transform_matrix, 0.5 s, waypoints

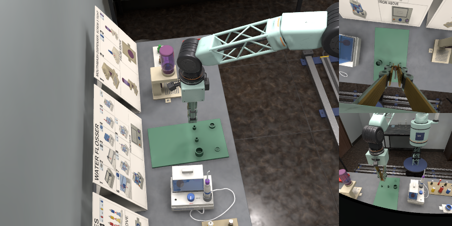R 1028 -338 142, 1 0 -100, -4 -100 0, 14. Camera 1123 667 1546, 0 -59 -81, -99 9 -6
matrix: 0.999 -0.035 0.015 1.028 -0.035 -0.999 -0.001 -0.338 0.015 0.001 -1.000 0.142; gripper: 0.014

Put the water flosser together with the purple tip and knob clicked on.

matrix: 0.839 -0.544 0.003 1.065 -0.544 -0.839 0.003 -0.234 0.001 -0.004 -1.000 0.201; gripper: 0.000
